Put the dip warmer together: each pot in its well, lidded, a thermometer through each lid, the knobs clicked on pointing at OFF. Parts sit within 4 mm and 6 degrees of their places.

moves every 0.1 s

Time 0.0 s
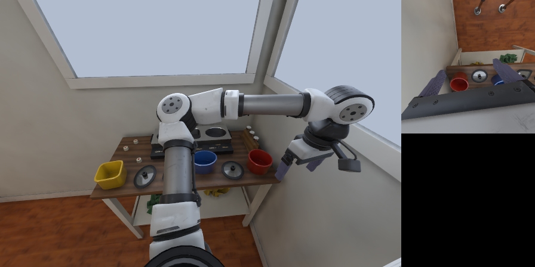C538 R575592314500600500404500472110e486547327 E484538

hold
B504500498
B514501494
B527502489
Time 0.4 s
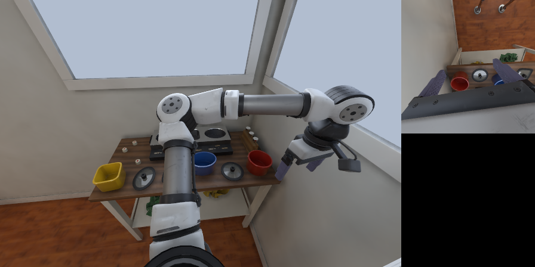C538 R575592314500600500404500472110e485547327 E484538

B540503484
B550503479
B558503475
B562503474
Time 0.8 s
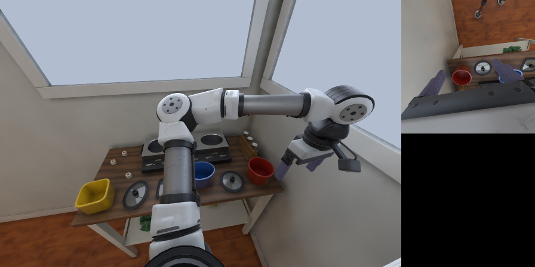C538 R575592314500600500404500472110e486547324 E484538

B563503474
B560503475
B555503476
B546503480
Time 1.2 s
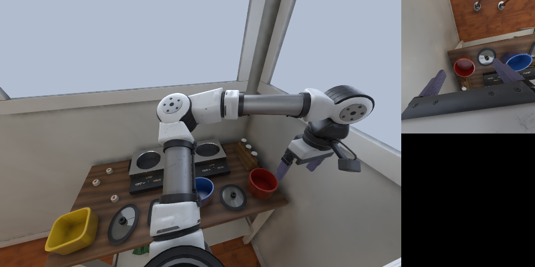C538 R575592314500600500404500472110e486547324 E484538

B535502485
B522501491
B509501496
hold
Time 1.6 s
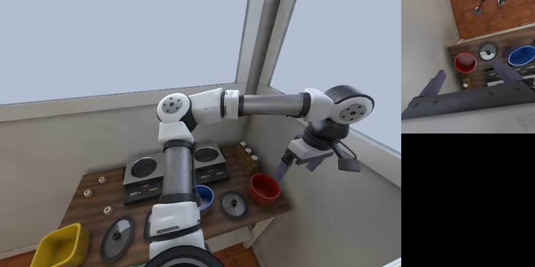C538 R575592314500600500404500472110e486547327 E484538

hold
hold
hold
hold
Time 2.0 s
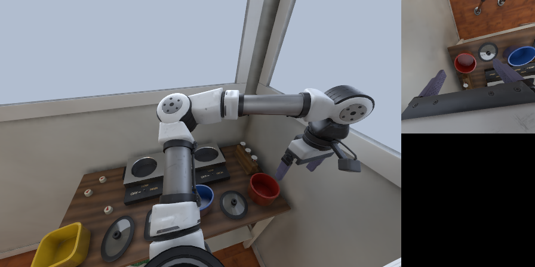C538 R575592314500600500404500472110e486547327 E484538

hold
E502502
E515518
E536544
E555567
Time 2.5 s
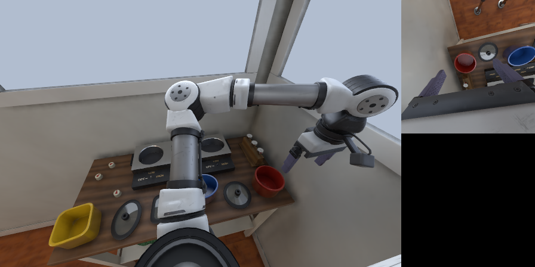C544 R582590308500600500402500480110e494545329 E489544

E559571
E545554
hold
hold
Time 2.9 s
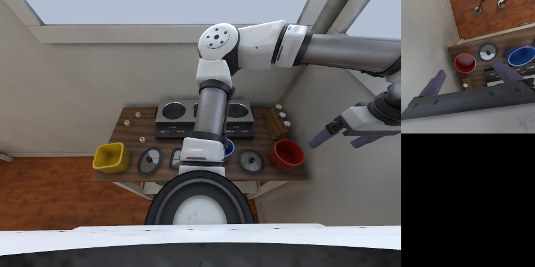C557 R595586295500600500400500499110e513540332 E500557

hold
hold
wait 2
R499503502500498500485
R499507506500496500471
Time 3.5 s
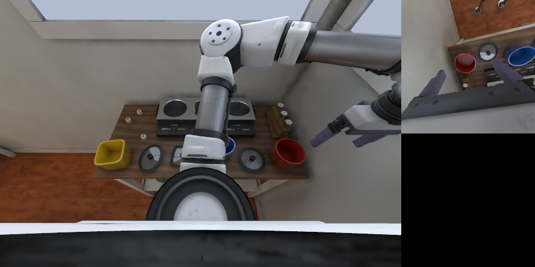C557 R595586295500600500400500498110e513540332 E500557

R498518511500496500500
R496530515500496500460
R495540518500496500500
R495545519500496500475
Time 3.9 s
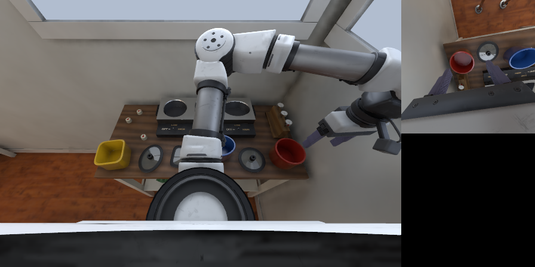C557 R594598300500600500400500492073e509546334 E500557

R495547520500497500500
R495547519500497500487
R495547519500497499500
R496546519500496499489
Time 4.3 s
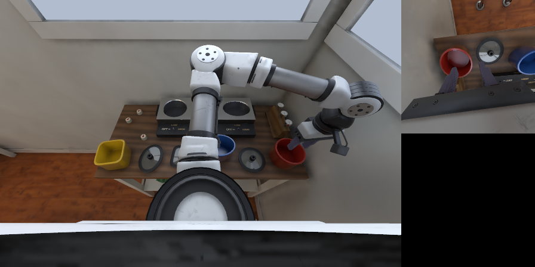C557 R591618309500600500401500488049e505556337 E500557

R496542517500496500500
R496536515500497500497
R497526511500498500500
R498516507
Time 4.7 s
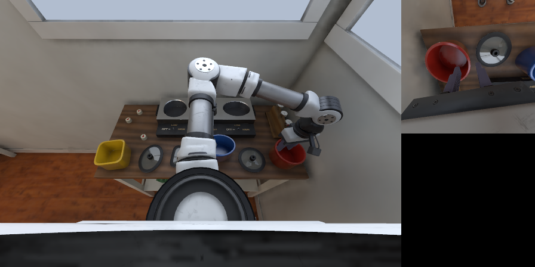C557 R590633314500600499401500484035e502564339 E500557

R500507503501499500500
hold
hold
hold
hold
